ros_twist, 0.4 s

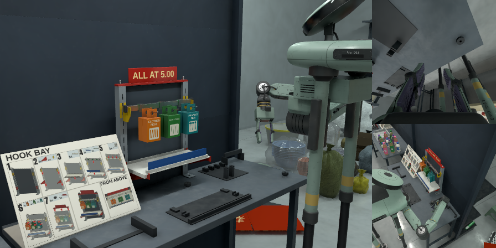R 485 -120 175, -32 32 -89, -67 -74 -2, 44. Base. Camera -479 1303 575, 71 -67 -19, -69 -73 0

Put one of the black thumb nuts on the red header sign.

twist: {linear: {x: -0.076, y: -0.144, z: -0.175}, angular: {x: -0.03, y: 0.02, z: 0.24}}
gripper: {position: 0.044}
cmd_vel: {linear: {x: 0.000, y: 0.000}, angular: {z: 0.000}}
